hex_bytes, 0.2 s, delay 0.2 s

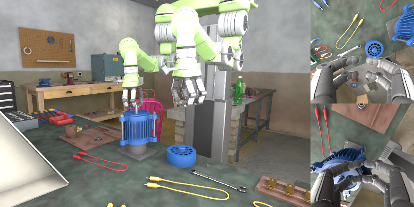R -89 183 857, 8 100 -2, 28 0 96, 6, tips 18 -11 131, 18 11 131, -18 6 129, -18 -6 129. L 106 125 638, 8 100 4, -41 0 91, 15, tips 18 15 131, 18 -15 130, -18 -16 131, -18 16 131. Base. Camera 356, 0 18 98, 100 -1 0

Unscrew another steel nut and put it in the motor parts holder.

80E8617FD78F80D292FFF800800800800800800800800800800800800800800800800800800E13800800800800800800800800800800800800800800800
